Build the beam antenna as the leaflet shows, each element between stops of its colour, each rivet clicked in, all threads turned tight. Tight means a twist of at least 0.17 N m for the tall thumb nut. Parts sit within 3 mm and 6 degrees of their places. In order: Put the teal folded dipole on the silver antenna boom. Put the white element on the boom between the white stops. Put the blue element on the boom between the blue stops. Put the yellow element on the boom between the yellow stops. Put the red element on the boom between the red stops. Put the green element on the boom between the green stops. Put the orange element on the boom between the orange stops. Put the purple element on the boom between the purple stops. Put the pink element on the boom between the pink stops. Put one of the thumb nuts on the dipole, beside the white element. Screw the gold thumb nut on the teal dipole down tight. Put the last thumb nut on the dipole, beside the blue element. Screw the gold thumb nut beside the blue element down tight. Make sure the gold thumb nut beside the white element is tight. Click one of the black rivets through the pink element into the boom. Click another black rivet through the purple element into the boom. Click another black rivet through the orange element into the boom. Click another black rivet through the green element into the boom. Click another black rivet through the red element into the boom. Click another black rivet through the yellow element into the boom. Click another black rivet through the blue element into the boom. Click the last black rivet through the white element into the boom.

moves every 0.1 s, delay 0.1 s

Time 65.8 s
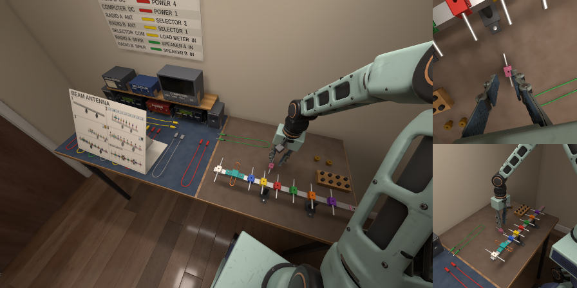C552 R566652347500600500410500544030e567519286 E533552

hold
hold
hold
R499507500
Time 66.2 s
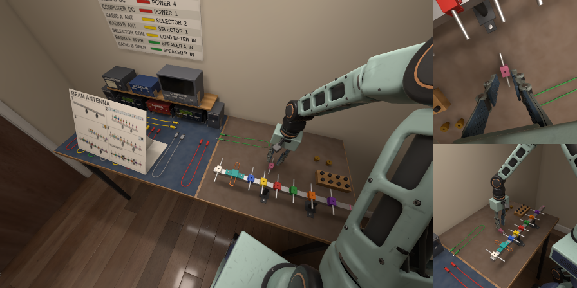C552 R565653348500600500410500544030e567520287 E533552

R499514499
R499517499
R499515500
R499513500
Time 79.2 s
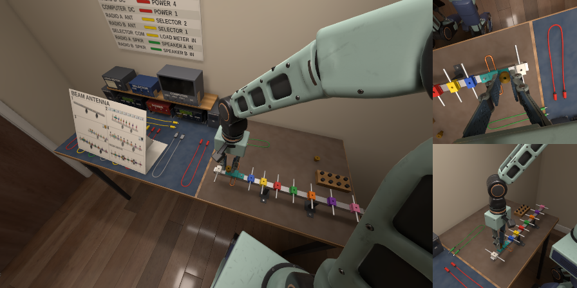C552 R512635327500600500405500531022e544506270 E533552

R501503502
R500503502
R500503501
R500502500
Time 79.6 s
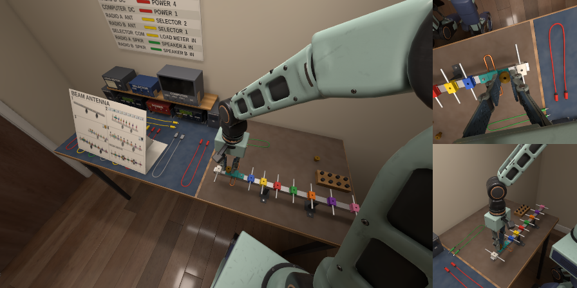C552 R512637328500600500405500531022e544507271 E533552

hold
hold
R500501501501519500500
R500501501501539500500
R500501501500547500500
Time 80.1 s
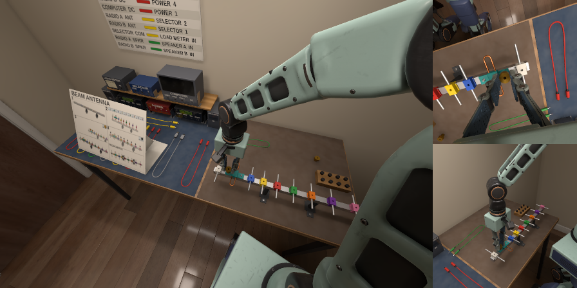C552 R512637328500600500406500533022e543507271 E533552

R500501501500548500500
R500501501501547500500
R500501501501547500500
R500501501500547500500
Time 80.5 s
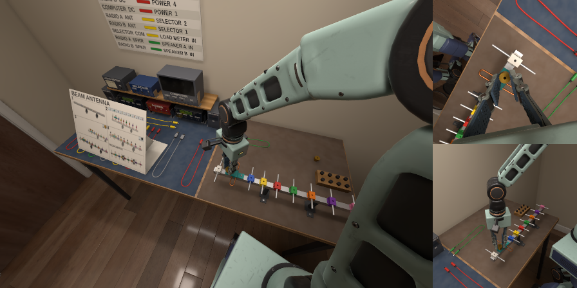C552 R512637328500600500448500586022e540507270 E533552

R500501501500547500500
R500501500501547500500
R500501500501547500500
R500501501500547500500
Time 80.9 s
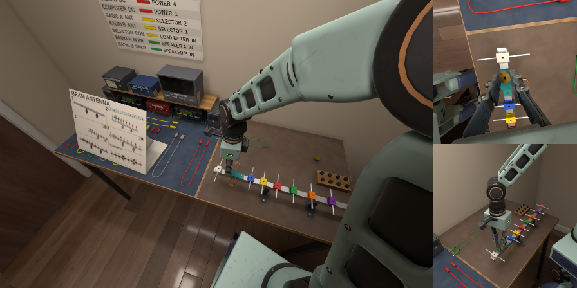C552 R512637328500600500516500599022e537507269 E533552

R500501501500544500500
R500501500500527500500
R500501500500511500500
hold
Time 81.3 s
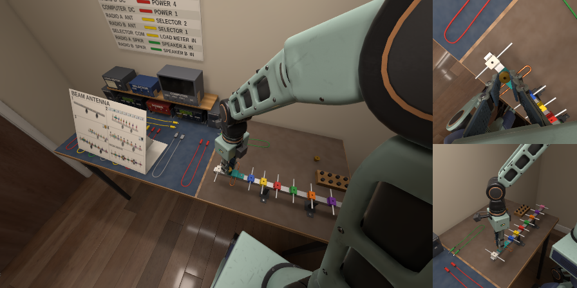C552 R512637328500600500574500567022e534507268 E533552

hold
R500501501500496500511
R500501501500490500500
R500501500500473500500
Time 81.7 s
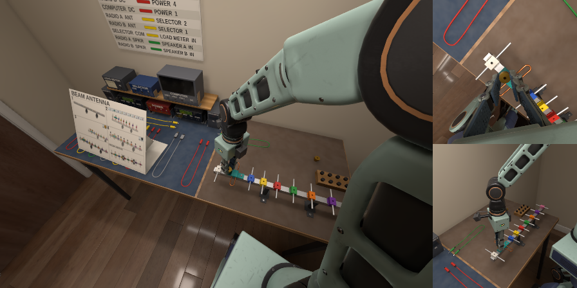C552 R512637328500600500574500567022e534507268 E533552

R500500499500456500500e509500503
R500500500500448500500
R500500500500447500500
R499500500500446500500
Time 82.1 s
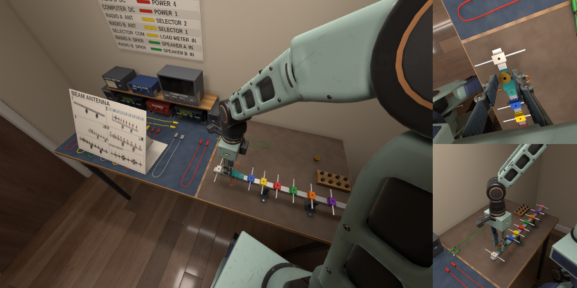C552 R512637328500600500526500596033e537507270 E533552

R500500500500446500500
R500500500500447500500
R500500500500447500500
R500500500500446500500
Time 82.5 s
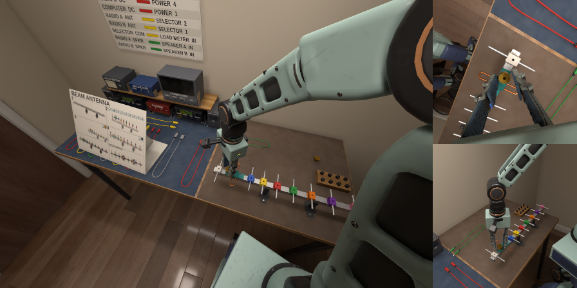C552 R512637328500600500458500591033e540507271 E533552

R501500500500447500500
R500500500500447500500
R500500500500447500500
R500500500500446499500e513503506
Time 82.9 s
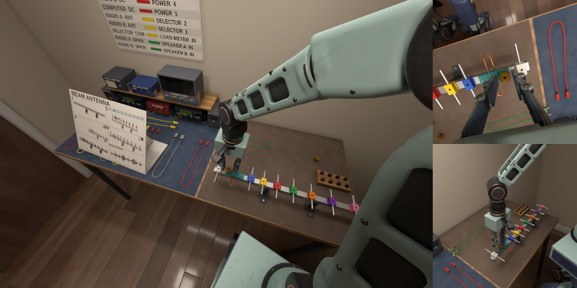C552 R512637328500600500403500523033e544507272 E533552

R500500500500446499500
R500500500499446500500
R500501500499446500500
R500501500500448500500
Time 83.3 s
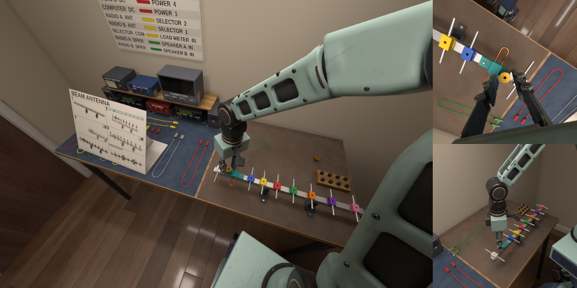C552 R512637328500600500416500445033e550509274 E533552

R500500500500447500500
R500500500500447500500
R500500500500446500500
R500500500500447500500
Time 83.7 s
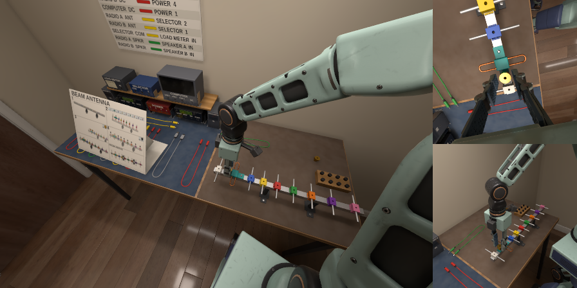C552 R512637328500600500481500402033e555510277 E533552

R500500500500448500500
R500500500499446500500e522512511
R500500500499446499500
R500501501500446500500
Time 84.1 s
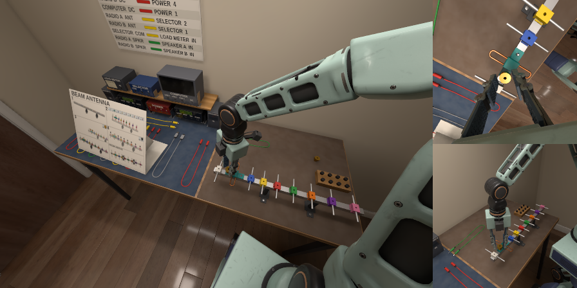C552 R512637328500600500557500418033e563514280 E533552

R500501500500447500500
R501500499500447500500
R500500500500446500500e524518512
R500500500500446500500
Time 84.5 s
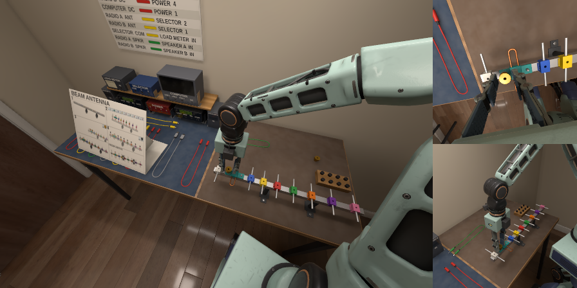C552 R512637328500600500599500483033e572520285 E533552

R500501500500449500500
R500501500500461500500
R500500500500475500483
R500500500500485500500
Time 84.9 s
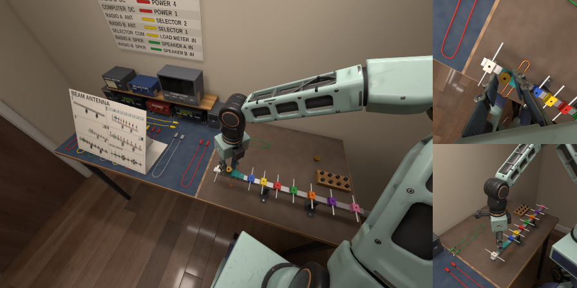C552 R512637328500600500588500548033e581528290 E533552

R500500500500490500500
hold
hold
R501500500500500500492
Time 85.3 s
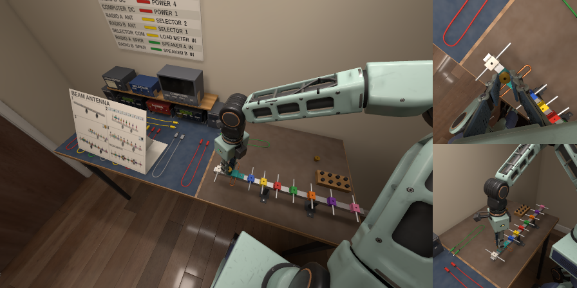C552 R512637328500600500575500566022e582529290 E533552

hold
R501500500500504499500
R501500500500523500500
R501500500500544500500
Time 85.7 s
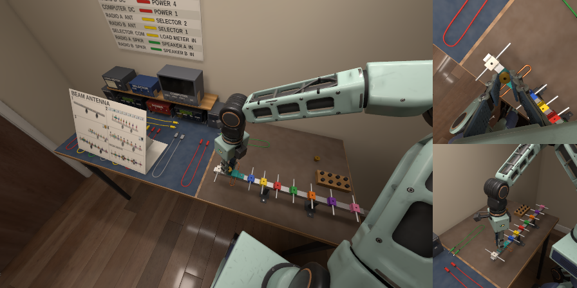C552 R512637328500600500575500566022e582529290 E533552

R500500500500554500500
R500500500500556500500
R500500500500557500500
R500500500500555500500
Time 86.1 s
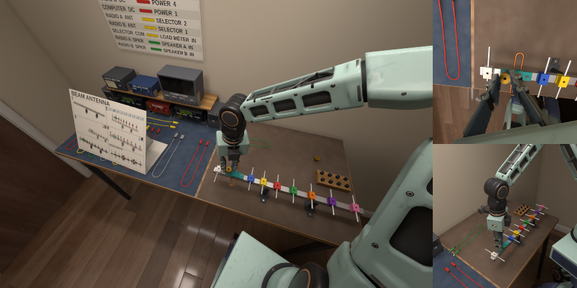C552 R512637328500600500600500497022e574521286 E533552

R500500500500555500500e479487490
R500500500500556500500
R500500500500556500500
R500499500500556500500
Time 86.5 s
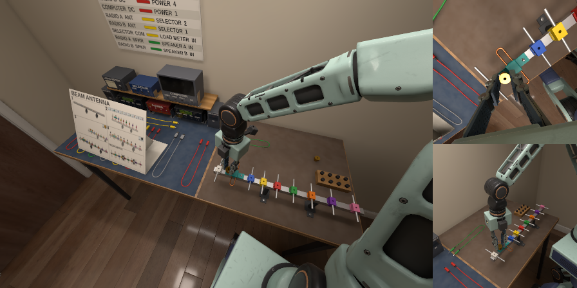C552 R512637328500600500566500424022e565515281 E533552

R499499500500556500500
R499499500500556500500
R499499501500555500500
R499499501500555500500
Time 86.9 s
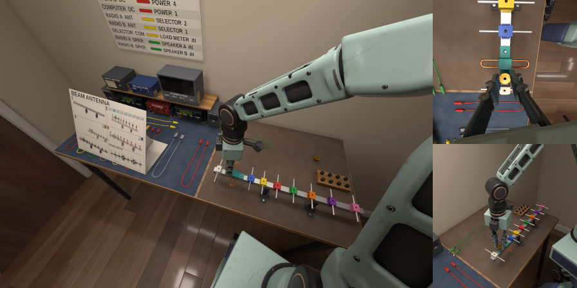C552 R512637328500600500497500400022e556511277 E533552

R499499501500555500500
R499499501500555500500
R499499501501556500500
R499499501501556500500
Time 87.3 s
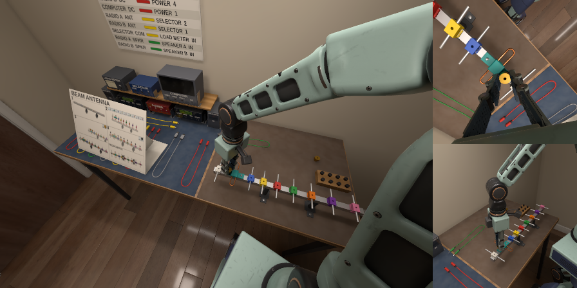C552 R512637328500600500418500442022e549509274 E533552

R500499501500554500500
R500499501500555500500
R500499501501555500500
R500499501501555500500
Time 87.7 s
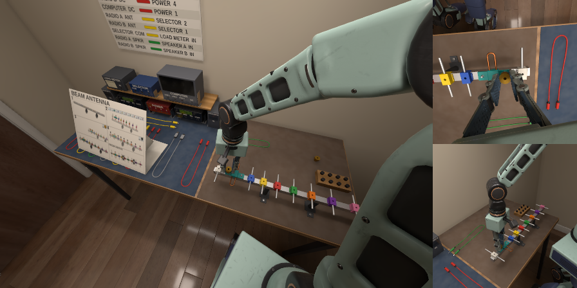C552 R512637328500600500403500523022e544508272 E533552

R500499501501556500500
R500499501501555500500
R500499501500555500500
R500499501500555500500
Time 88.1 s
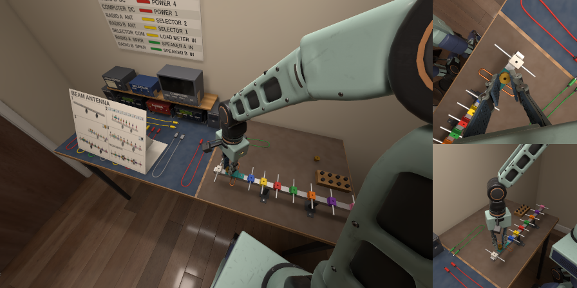C552 R512638328500600500451500587022e540507270 E533552

R500498501501556500500
R500498501501556500500
R500498500500556500500
R500498500500551500500
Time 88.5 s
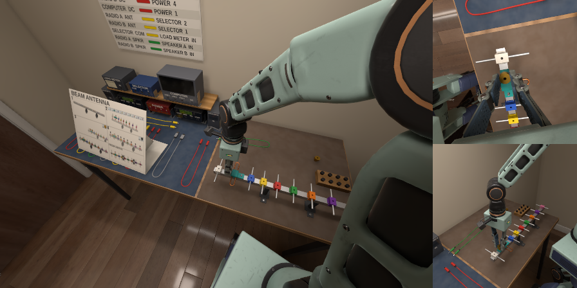C552 R512638328500600500532500595022e536507269 E533552

R500498500500534499500
hold
hold
hold
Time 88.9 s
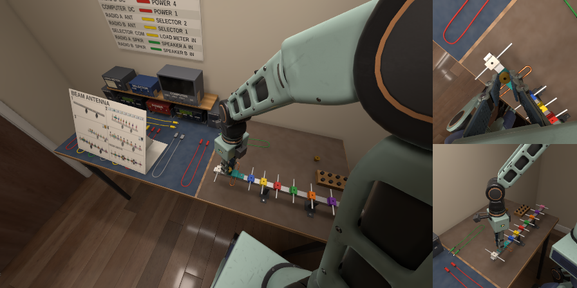C552 R512638328500600499573500568022e534507269 E533552

hold
hold
R500497500501500500500
R500496500
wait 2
R500500500500500500500
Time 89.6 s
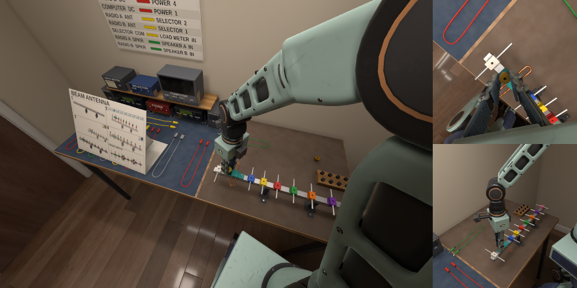C552 R512638328500600500573500568022e534507268 E533552

hold
hold
hold
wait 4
R500498500500497500511
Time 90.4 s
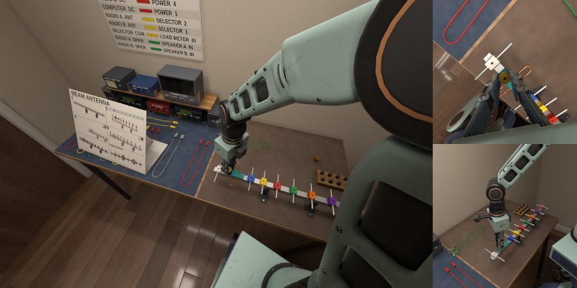C552 R512638328500600500573500568022e534507269 E533552

R500497500500490500500
R500498500500473500500
R500499500500456500500
R500500500500449500500
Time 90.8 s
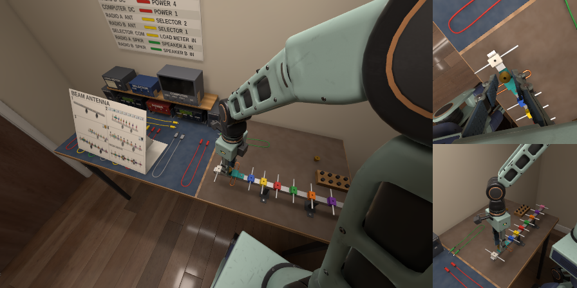C552 R512637328500600500558500582033e535507268 E533552

R501500499500446500500
R500500499500447500500
R500500500500447500500
R500500500500447500500
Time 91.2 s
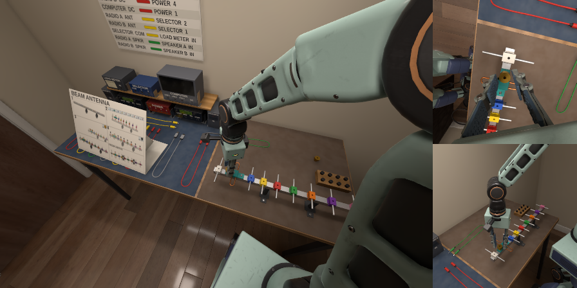C552 R512637328500600500473500596033e538506269 E533552

R500500500500447500500
R500500500500446499500
R500501500499447499500
R500500500499447500500
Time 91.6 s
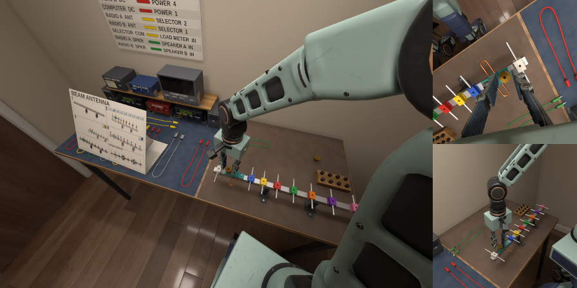C552 R512637328500600501417500556033e541507270 E533552

R500500500500447500500
R500500500500447500500
R500500500500446500500
R500500501500446500500e514503506
